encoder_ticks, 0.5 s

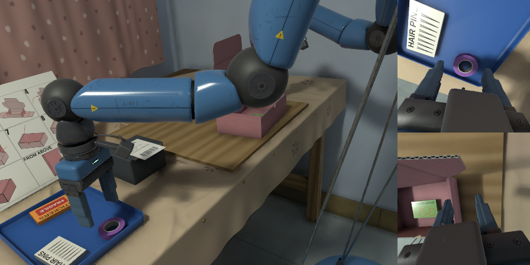R joints 15 -1 111 16 -91 -24, 498 -262 154, 38 18 -91, 23 -97 -10, 40. L joints 41 14 82 0 -96 -20, 412 504 70, 0 -1 -100, 35 -94 1, 68. Torso joints 770. Base. Camera -102 711 434, 65 -64 -41, -73 -67 -11
2214,2042,3310,2227,1014,1778,40,2516,2203,2978,2051,959,1815,68,770,0,0,2048

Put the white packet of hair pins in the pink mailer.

2216,2042,3309,2227,1014,1777,40,2601,2312,2806,2046,1029,1611,68,770,0,0,2048
